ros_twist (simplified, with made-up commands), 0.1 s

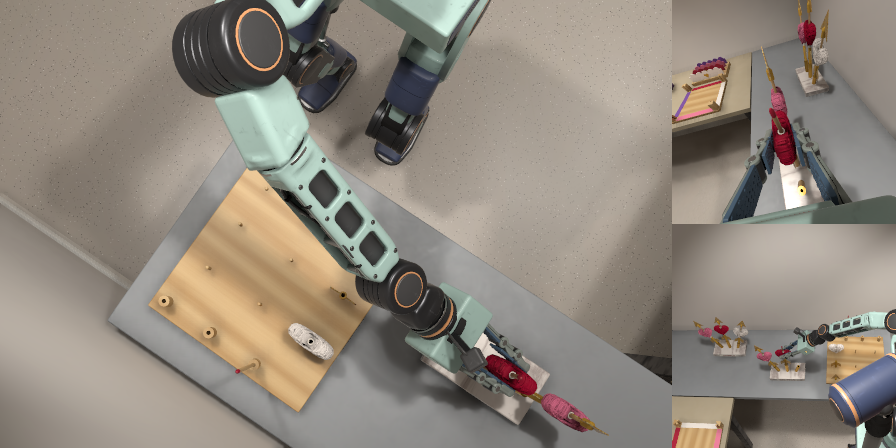R 433 507 969, -2 77 -64, 100 2 0, 28. Base. Camera 516 261 2158, -10 -6 -99, -57 82 0

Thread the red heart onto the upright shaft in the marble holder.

twist: {linear: {x: 0.000, y: 0.000, z: 0.000}, angular: {x: 0.00, y: 0.00, z: 0.00}}
gripper: {position: 0.049}
cmd_vel: {linear: {x: 0.000, y: 0.000}, angular: {z: 0.00}}
